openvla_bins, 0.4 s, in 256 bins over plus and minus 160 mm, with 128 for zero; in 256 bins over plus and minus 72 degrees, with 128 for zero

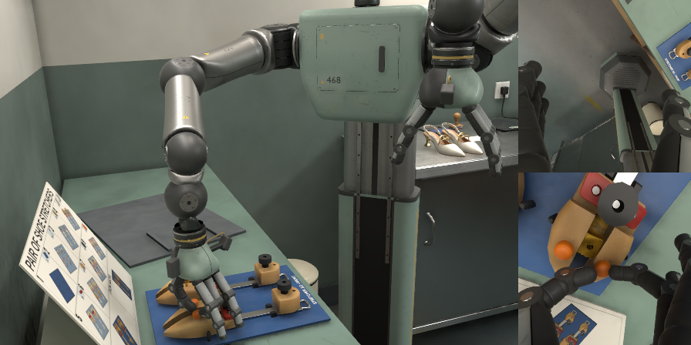R -115 268 957, 7 96 26, 79 11 -60, 11, tips 0 -17 130, 23 80 144, 0 12 130, -23 79 144. L 299 -22 809, 4 96 29, -89 -10 44, 126, tips 0 76 145, 23 -74 147, 0 -74 147, -23 -74 147. Base. Camera 1429, -4 -96 -29

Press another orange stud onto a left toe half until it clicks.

128 133 130 128 128 128 0 128 128 128 128 127 128 128 128 128 128 127 128 128 128 128 128 128 128 255 128 128 128 128 128 128 128 128 128 128 128 128 128 128 128
